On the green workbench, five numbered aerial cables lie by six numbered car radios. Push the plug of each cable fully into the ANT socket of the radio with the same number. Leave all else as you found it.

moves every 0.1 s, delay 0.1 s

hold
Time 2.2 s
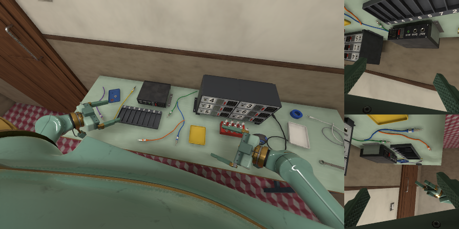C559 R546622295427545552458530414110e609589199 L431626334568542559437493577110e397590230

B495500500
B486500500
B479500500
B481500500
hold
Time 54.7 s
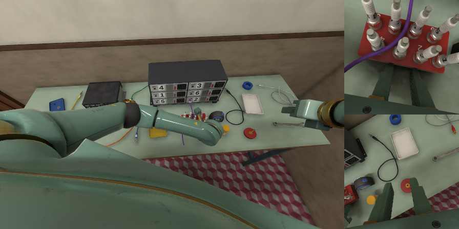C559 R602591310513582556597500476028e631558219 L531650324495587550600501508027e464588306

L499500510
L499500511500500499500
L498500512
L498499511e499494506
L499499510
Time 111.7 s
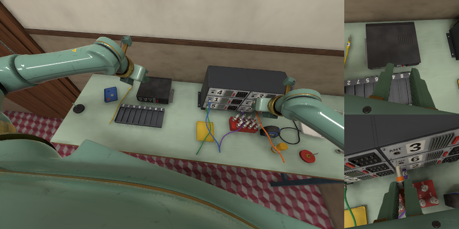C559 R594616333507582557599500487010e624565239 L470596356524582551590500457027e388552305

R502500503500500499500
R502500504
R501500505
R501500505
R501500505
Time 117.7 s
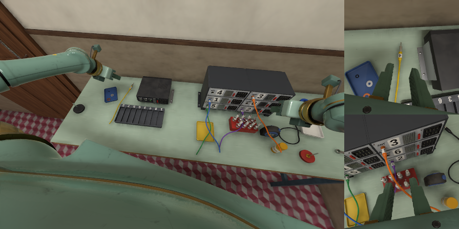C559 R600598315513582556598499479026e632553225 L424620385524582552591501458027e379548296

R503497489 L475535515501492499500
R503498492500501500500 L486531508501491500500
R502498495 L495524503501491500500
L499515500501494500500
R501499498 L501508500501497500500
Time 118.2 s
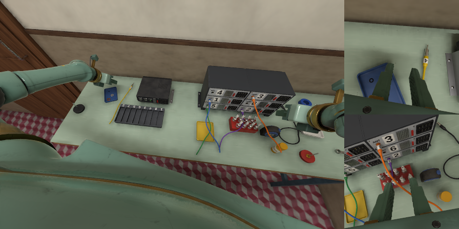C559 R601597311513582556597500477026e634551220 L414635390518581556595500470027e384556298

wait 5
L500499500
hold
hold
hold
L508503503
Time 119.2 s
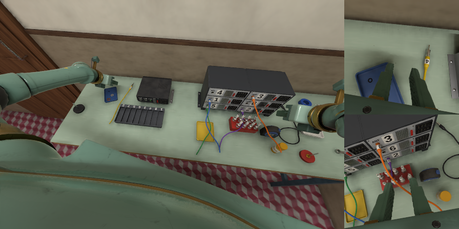C559 R601597311513582556597500477026e634551219 L414636390517581556596500471027e385558298

L516508505
L525514508500501500500
L531517510
L533519511500501500500e524517515
L530519510500502500500
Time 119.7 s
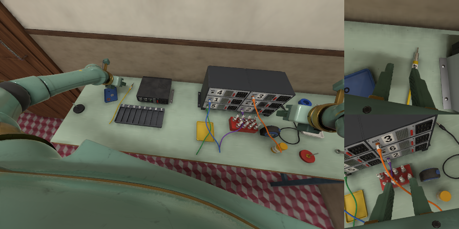C559 R601596311513582556597500477026e634551219 L426642394517581556595500470027e391564302

L520519506
L510518502
L503514501
L501510500
L500506500
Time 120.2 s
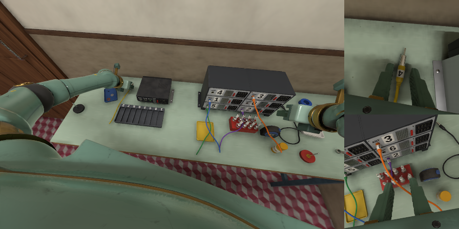C559 R601596310513582556597500477026e634550219 L433651397518581556595500469027e401571307

L500502499
hold
hold
L499501499500499500500
L498502498500498500488
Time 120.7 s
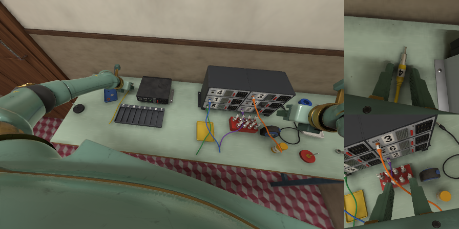C559 R601596310513582556597500477026e634550219 L433652397518581556595500469027e402571307

hold
hold
hold
L501501499500500499485
hold
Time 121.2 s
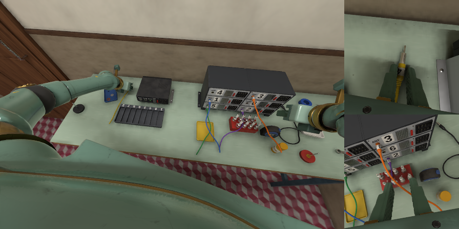C559 R601596310513582556597500477026e634551219 L432652397517581556596500470011e401572307

L501500499
L501497499
L500491499
L500477500
L500463500
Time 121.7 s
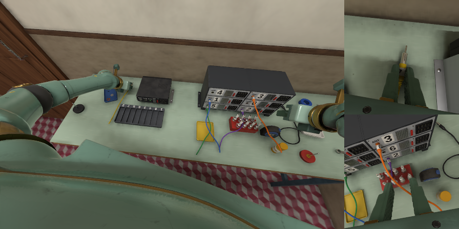C559 R601596310513582556597500477026e634550219 L433650396518581556596499470010e400571306

L500450500
L500441500500501500500
L502438498
L506441494
L515451483499502500500
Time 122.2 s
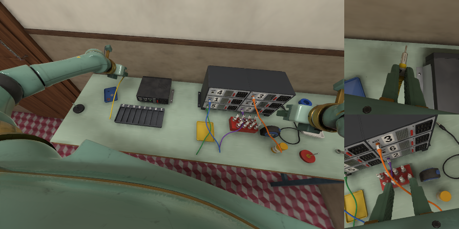C559 R601596311513582556597500477026e634550219 L433622395518580557595500470010e390559304

L526462472499503500500
L535472463500504501500
L540477457500504500500
L542480454500504500500
L541481454499505500500
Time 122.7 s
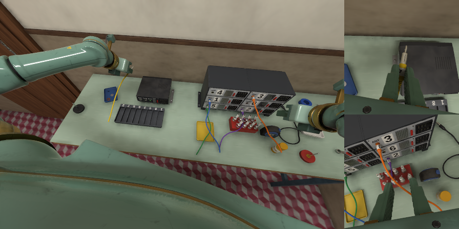C559 R601596310513582556597500477026e634551219 L450605378521581555594500465010e384551301

L541481456499505500500e504498506
L539482458499504500500
L530486467500503500500
L520491478
L509495490
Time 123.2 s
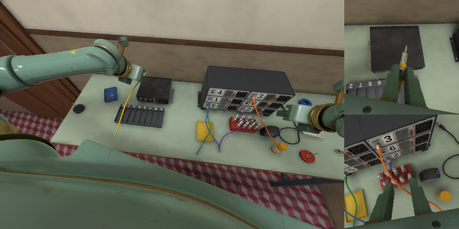C559 R601596311513582556597500477026e634551219 L468597358524581554591500459010e386551304

L503498497500501500500
hold
hold
L500500499
hold
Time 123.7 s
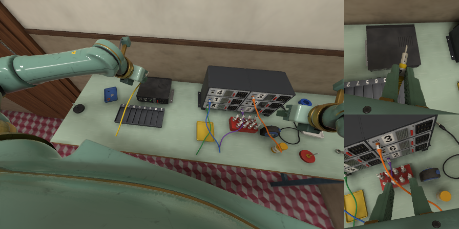C559 R601596311513582556597500477026e634551219 L470596356525581554591500458011e387552304

hold
hold
hold
hold
hold
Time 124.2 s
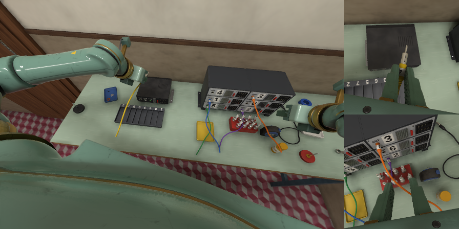C559 R601596311513582556597500477026e634551219 L470596356525581554591500458011e387552304

hold
L509501497499499500500
L519503494499498500500
R500500500 L534507490499496500500
L546510485499495500500
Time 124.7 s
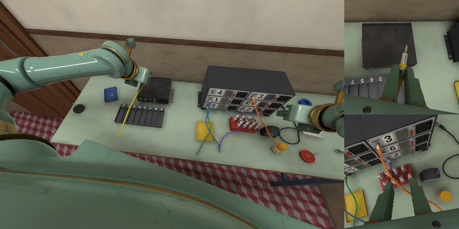C559 R601596311513582556597500477026e634551219 L475597355523581553592500460011e391554307

L555511483499494501500
L557511482499494501500
L558511481499494500500
L557511481499494500500
L557511481499494500500
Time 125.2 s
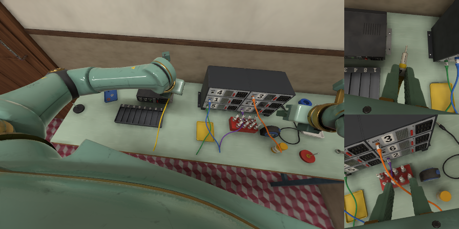C559 R601596311513582556597500477026e634551219 L505603346517583554596500471011e420569319

L557511481499494500500
L558511481498494500500e565508496
L557511481498494500500e563504492
L553511484499494500500
L547512489499495499500
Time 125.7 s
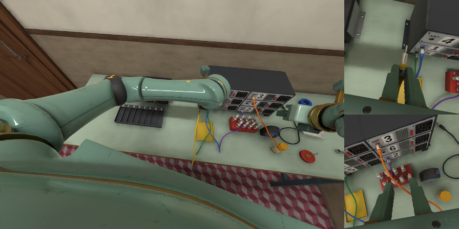C559 R601596311513582556597500477026e634551219 L535610336509584553598500482011e456574319

L534513500499497499500
L520512510
L509509513
L503506512
L500503507
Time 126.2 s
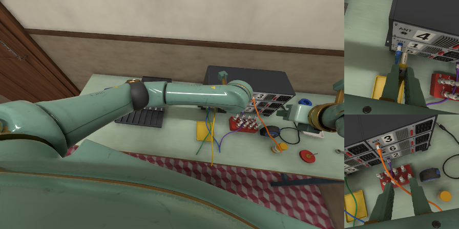C559 R601596311513582556597500477026e634551219 L549615338507585553599500486011e472574314

hold
hold
L499500500
hold
L499500500
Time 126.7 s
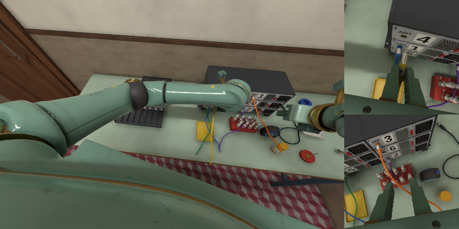C559 R601596311513582556597500477026e634551219 L549616340508585553599500486011e472574314

L499500499
L499500499
hold
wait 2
L499499502501499500500
L498498505
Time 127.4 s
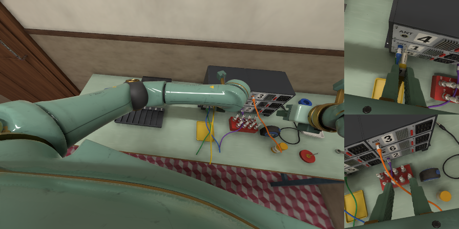C559 R601596311513582556597500477026e634551219 L548616340508585553599500486011e472574314

L498498506502499500500
L498498506503499500500
L498498506503499500500
L498498506
L499499505
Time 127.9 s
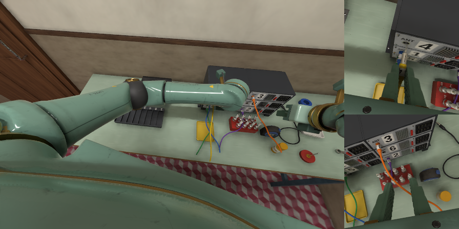C559 R601596311513582556597500477026e634551219 L547615343507582556599500488011e471574314

L500500505
L500500505
L501499505501500500500
L500499506
L500500505
